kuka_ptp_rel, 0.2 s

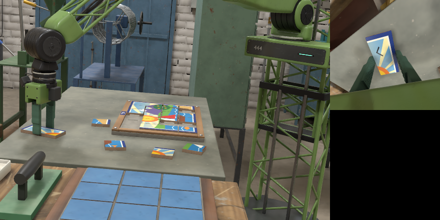R joints 10 76 52 0 52 58, 1113 -192 -2, 0 0 -100, -93 -37 0, 54. Torso joints 816. Base. Camera 1869 878 391, -75 -62 -24, -65 75 8

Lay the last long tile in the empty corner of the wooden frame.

PTP_REL {A1 -0.05, A2 -0.78, A3 0.50, A4 0.00, A5 0.28, A6 0.05}
GRIP(43.0)
